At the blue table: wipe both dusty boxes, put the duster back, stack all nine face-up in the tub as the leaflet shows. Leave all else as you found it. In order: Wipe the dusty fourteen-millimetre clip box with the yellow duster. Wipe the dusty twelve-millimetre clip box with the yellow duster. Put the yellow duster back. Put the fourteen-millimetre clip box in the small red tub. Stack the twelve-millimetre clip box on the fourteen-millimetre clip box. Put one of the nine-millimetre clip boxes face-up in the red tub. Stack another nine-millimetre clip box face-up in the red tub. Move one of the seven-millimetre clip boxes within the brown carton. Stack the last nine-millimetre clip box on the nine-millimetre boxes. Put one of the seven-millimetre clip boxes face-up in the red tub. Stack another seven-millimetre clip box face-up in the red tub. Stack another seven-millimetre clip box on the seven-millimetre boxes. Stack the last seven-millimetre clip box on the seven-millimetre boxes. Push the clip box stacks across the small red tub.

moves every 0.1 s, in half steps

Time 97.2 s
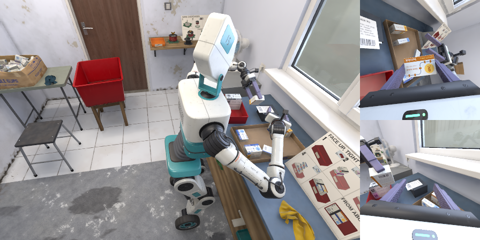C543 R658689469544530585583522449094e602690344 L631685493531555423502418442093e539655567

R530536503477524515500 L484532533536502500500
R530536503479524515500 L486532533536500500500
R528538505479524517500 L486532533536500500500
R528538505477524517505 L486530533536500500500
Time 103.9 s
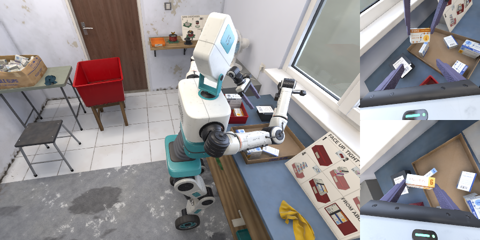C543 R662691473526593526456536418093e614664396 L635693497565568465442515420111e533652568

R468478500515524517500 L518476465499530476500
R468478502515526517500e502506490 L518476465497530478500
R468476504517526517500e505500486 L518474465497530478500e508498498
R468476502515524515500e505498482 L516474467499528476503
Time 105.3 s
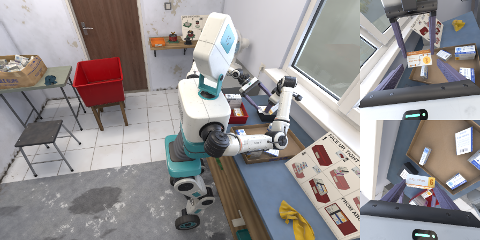C543 R649682474516590540423537449093e615665390 L642682483563545437423536448114e537654568

L506504494500502500500
L513506485
L521510477
L527514473502500500500
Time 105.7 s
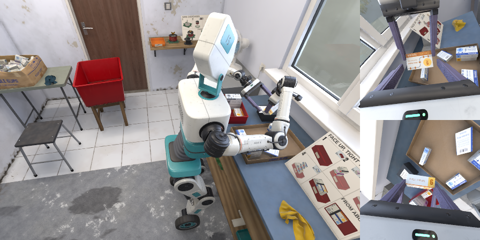C543 R649682474516590540423537448093e615665390 L645684479563545437422536449114e541655567

L527518473
L525518475
L519514481
L512508489
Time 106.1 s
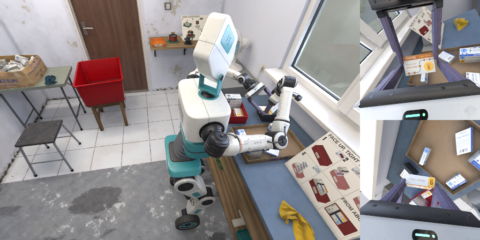C543 R649682474516590540423537448093e615665390 L650687474563545437422537449114e549656564

L504504496
hold
hold
L500500500500500500469
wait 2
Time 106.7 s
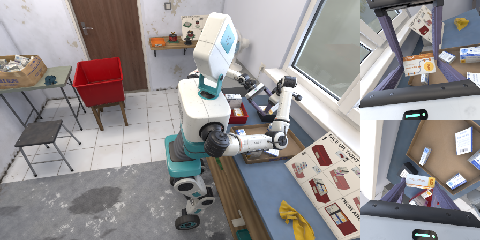C543 R649682474516590540423537448093e615665390 L651688474563545437422537449114e550656564

hold
hold
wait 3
R500500502500500500519
hold
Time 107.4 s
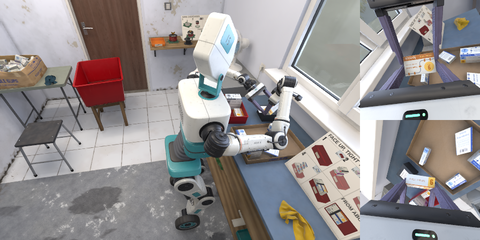C543 R648682474516590540423537448093e615665390 L651688474563545437422537449093e550656564

hold
hold
hold
hold
R500496496 L500500502
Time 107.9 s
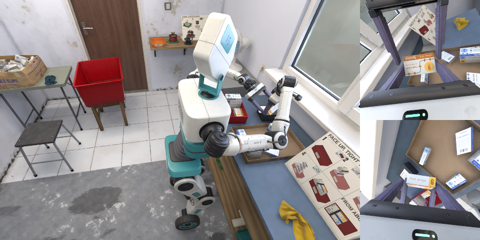C543 R649682474516590540423537448112e615665390 L651688474563546437422537449093e550656564

R498486492 L502504504
R493472486e509472484 L502512508
R491458480e513454471 L501520512500498502500
R487462473498496498495e512454461 L497522520500492506500
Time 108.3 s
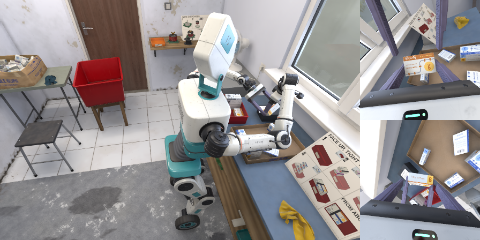C543 R647676471516590540423537448112e617660387 L651691476563546437422536449093e549657564

R478482467494488496500e510464457 L489520527500484510500
R474508463490482494492e506480458 L481518531501480516500
R472526463486478493500e504488458 L476514537501476520500
R468540461484476493491e504490458 L474514537501474522500
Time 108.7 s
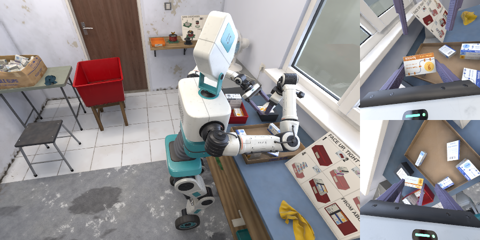C543 R642676463516592535432536437104e618654377 L647695483566554447427528438093e545655566

R468542461484476493500e502494458 L474514537499472522500e480498505
R470538461486474491497e500500464 L474510539499472522500e484484503
R468540461486474491500 L472512537501472522500
R470544461484476493497 L472518539501472522500
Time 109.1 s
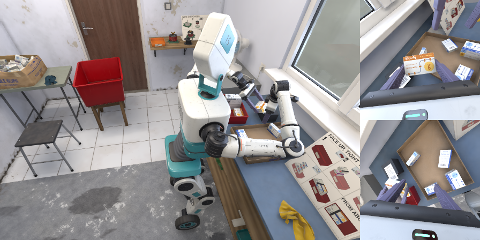C543 R635686454517595528448533421099e618655368 L641698491566565462439516423093e541654567

R472540461484476493500e498494468 L474514539501474522500
R470540459484476493497e496488466 L472514537501474522500e496492502
R470538459484476491500e497498472 L470514538501472522500
R470540461484474491496 L470514538501472522500
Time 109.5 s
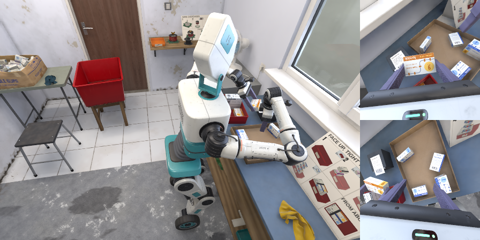C543 R628695446520596519466525409093e618654362 L635701500560576476454508411093e539652568

R470542461484474493500 L470516538501474522500
R470540461486476493500 L472512537501474522500
R470540461486476493500 L470512536501472522500
R472540461484476491494 L470512536501472522500
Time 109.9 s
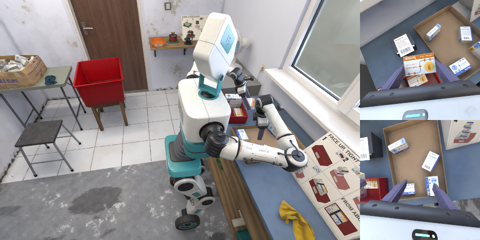C543 R622704437523597512486516402089e617657356 L628704508551585488473502404093e539652568

R472538463484476491500 L468514538501474522500
R472538463486476493500 L468514536501474522500
R472536463486478493500 L470512534501474522500
R476530469488482493500 L475508527501478518500
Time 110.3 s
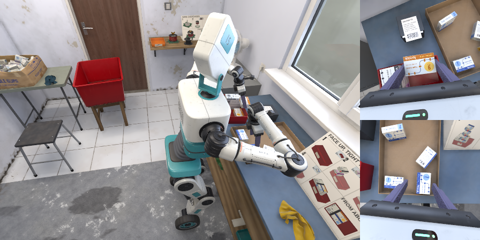C543 R616712429528596506505505400083e616659353 L621707516537593497494499400093e539651567

R483522481492486496500e498492496 L483506521503486512500
R492512490494492498500e502484496 L490504510502492506500
R498504494
L500498500
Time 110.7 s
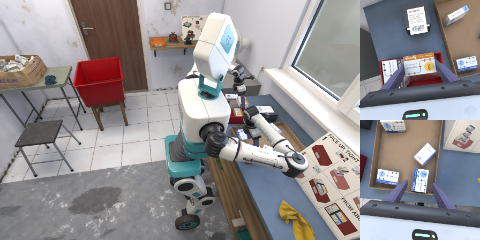C543 R613716426530595503512500401083e616658352 L618709519531595501501500400093e540651567

hold
hold
R500504502 L500504500498500500500
R502510502 L500508500
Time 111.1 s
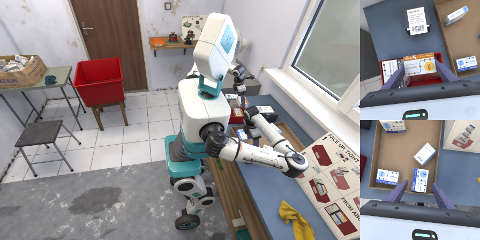C543 R613716426530595503512500401083e616658352 L619709519531595500501500400093e540651567

R506518502 L500514500
R508526502 L500520500
R508528502 L500530500
R508530500 L500536500
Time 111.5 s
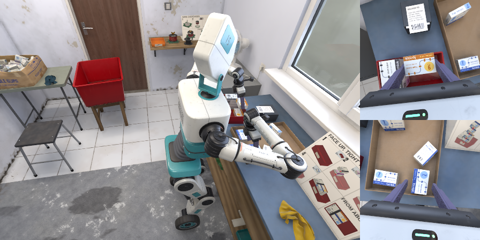C543 R615721426530595503512500401083e615661352 L619713519531595500501499400093e540652567

R510528500502500500500 L500544500
R510526502 L500548500500500500500
R506522502 L498548500e500506500
R504516502 L498544500e504504498
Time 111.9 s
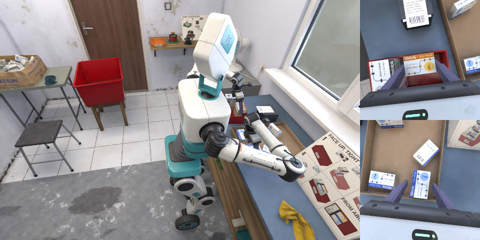C543 R617727426530595504512500401083e614664351 L619724519531595500501499400093e540655567

R504514500 L500534500
R504512500 L500524498
R502508500 L500514498
R502504500 L500508500
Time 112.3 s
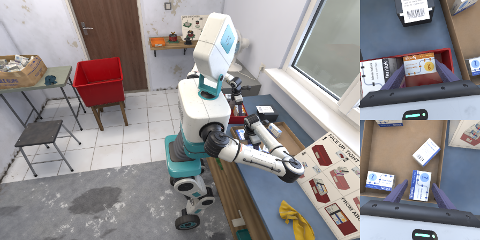C543 R618729426530595504512500401083e614665350 L619730519531595500501499400093e540656567

R502502500
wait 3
R500500500500500500466 L500500500500500500510
L500500500500500500509
hold
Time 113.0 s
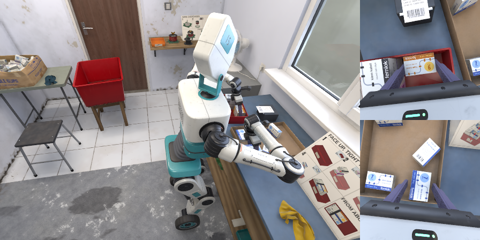C543 R618730426530595504512500401083e614665350 L619730519531595500501500400093e541656567

hold
hold
hold
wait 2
R500492500 L500494500
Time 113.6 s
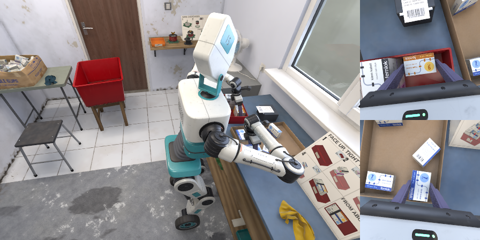C543 R618730426530595504512500401059e614666350 L619730519531595500501500400102e540656567

R500482500 L498484500
R500466504500502500500 L498464500
R504452508500508500500 L500442500
R513456517500516500500 L502430500
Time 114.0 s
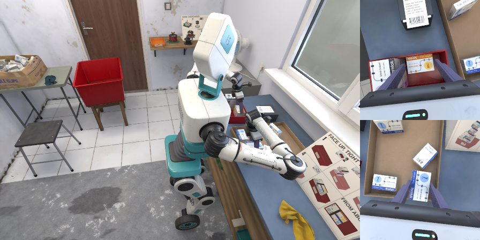C543 R619721428530595503508501400059e615662352 L619720519532595500501500400102e540654567

R521472529500524500500 L500428500
R524486537498532500500 L500440500
R526494541500536500500e511476566 L500458500
R528502543500536498500e509472562 L500478500
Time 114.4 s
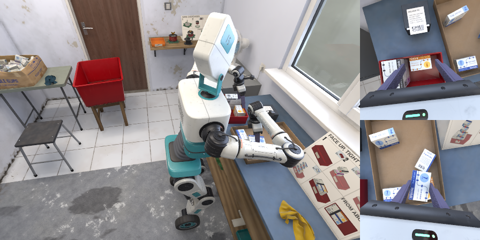C543 R623719435529596496486500401059e618659364 L619709519532595500501500400102e540651567

R528508541500534498500e505488558 L500492500
R526512541502534500500e501502556
R528514541502536500500
R528516543500536498500
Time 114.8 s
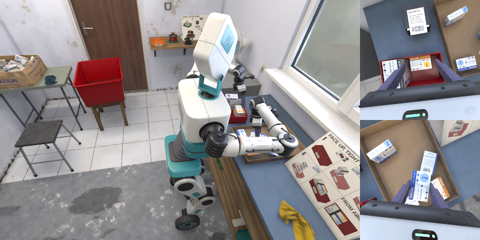C543 R630722445526595486456499410059e618658378 L619708519531595500501500400102e540651567

R526516543500534498500
R526518541502534498500
R526524541502536498500
R526530543500536500500
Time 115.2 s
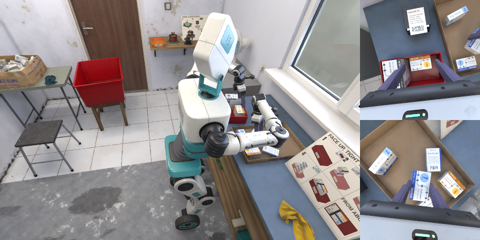C543 R636727454522595479433499426059e616660392 L619708519531595500501500400102e540651567

R524534541500534500500
R520530533502526498500
R515520523502518498500
R509510514502510498500
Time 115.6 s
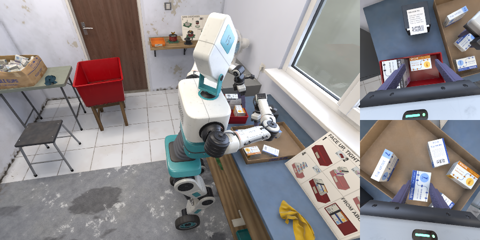C543 R640732461517595475420499440059e611663404 L619708519531595500501500400102e540651567

R504504506
hold
hold
hold
R500502500
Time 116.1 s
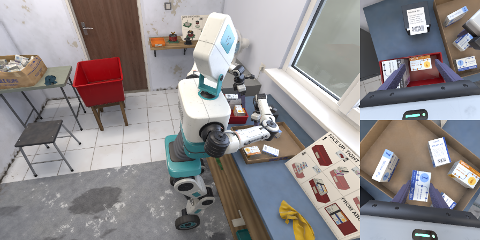C543 R640733461518595476420500440059e610663405 L619708519531595500501500400102e540651567

R498506500
R498512500
R500516500
R500516500
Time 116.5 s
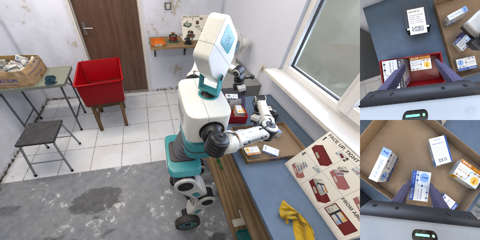C543 R640736461518595476420500440059e610665405 L619708519531595500501500400102e540651567

R500516500
R500512500
R500506500
R500502500
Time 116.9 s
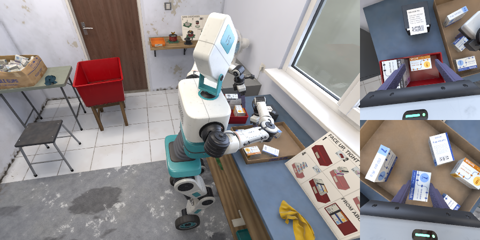C543 R640738461518595476420500440059e610666405 L619708519531595500501500400102e540651567

hold
hold
R500500500500500500510
R500500500500500500509
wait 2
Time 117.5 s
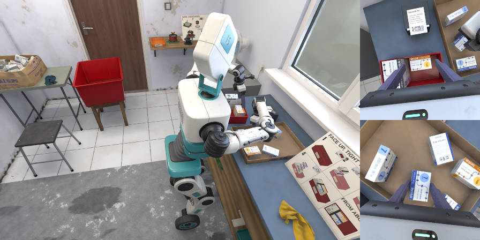C543 R640738461518595476420500440068e610666405 L619708519531595500501500400102e540651567

hold
hold
R500494500
R500482500
R500462498
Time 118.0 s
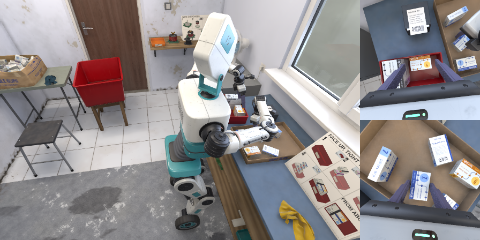C543 R640735461518595476420500440068e610665405 L619708519531595500501500400102e540651567

R500442494
R497438478
R496450454
R495464428e529468429
